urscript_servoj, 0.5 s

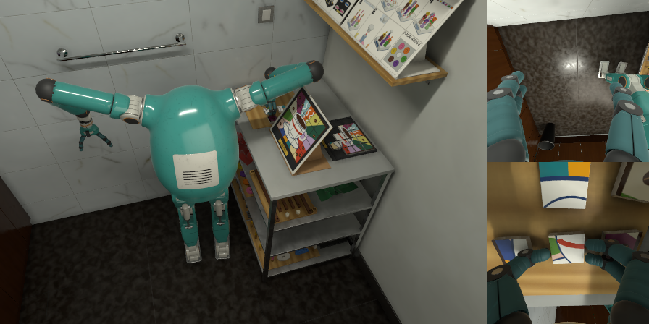R joints 65 108 -77 127 -90 60 28, 308 -418 877, 0 0 -100, -99 -14 0, 47, tips 0 -33 129, 12 32 131, -12 31 131. L joints 40 117 -78 121 -88 36 -74, 223 520 812, 0 0 -100, 0 -100 0, 126, tips 0 75 145, 12 -74 147, -12 -74 147. Torso joints 468. Base. Camera -1231 -33 2109, 68 -11 -72, -15 -99 1
servoj([1.1353, 1.8922, -1.3360, 2.2243, -1.5653, 1.0545, 0.4968]) # right
rq_move(159) # right
set_thumb([0.000, -0.033, 0.129]) # right
set_index([0.012, 0.032, 0.131]) # right
set_middle([-0.012, 0.031, 0.131]) # right
servoj([0.6927, 2.0463, -1.3585, 2.1092, -1.5290, 0.6321, -1.2832]) # left
rq_move(0) # left
set_thumb([0.000, 0.075, 0.145]) # left
set_index([0.012, -0.074, 0.147]) # left
set_middle([-0.012, -0.074, 0.147]) # left
set_torso([0.468])
set_base([0.000, 0.000, 0.0000])

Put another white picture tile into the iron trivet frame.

rq_move(202) # right
set_thumb([0.000, -0.027, 0.129]) # right
set_index([0.012, 0.027, 0.130]) # right
set_middle([-0.012, 0.027, 0.130]) # right
